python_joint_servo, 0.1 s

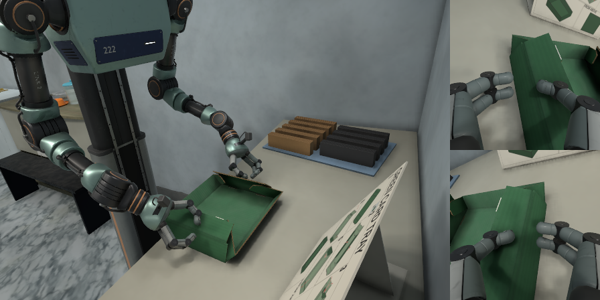R joints -22 2 100 49 -40 53, 433 -139 58, 65 47 -60, 33 -88 -34, 29, tips 0 -23 132, 12 23 131, -12 23 131. L joints -29 -2 104 41 -31 60, 408 149 58, 73 -34 -59, -16 -93 33, 31, tips 0 25 133, 12 -23 131, -12 -23 131. Torso joints 874. Base. Camera 876 -508 547, -59 68 -43, 78 62 -9
right.servo_j([-0.385, 0.036, 1.738, 0.849, -0.692, 0.921])
right.gripper.move(0.029)
right.move_thumb(0.000, -0.023, 0.132)
right.move_index(0.012, 0.023, 0.131)
right.move_middle(-0.012, 0.023, 0.131)
left.servo_j([-0.510, -0.034, 1.812, 0.718, -0.537, 1.048])
left.gripper.move(0.031)
left.move_thumb(0.000, 0.025, 0.133)
left.move_index(0.012, -0.023, 0.131)
left.move_middle(-0.012, -0.023, 0.131)
torso.move(0.874)
base.move(0.000, 0.000, 0.000)

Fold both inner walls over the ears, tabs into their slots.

right.servo_j([-0.373, 0.036, 1.850, 0.640, -0.853, 1.097])
right.gripper.move(0.035)
right.move_thumb(0.000, -0.027, 0.131)
right.move_index(0.012, 0.025, 0.131)
right.move_middle(-0.012, 0.027, 0.131)
left.servo_j([-0.508, -0.040, 1.935, 0.481, -0.719, 1.253])
left.gripper.move(0.038)
left.move_thumb(0.000, 0.029, 0.132)
left.move_index(0.012, -0.027, 0.131)
left.move_middle(-0.012, -0.026, 0.131)
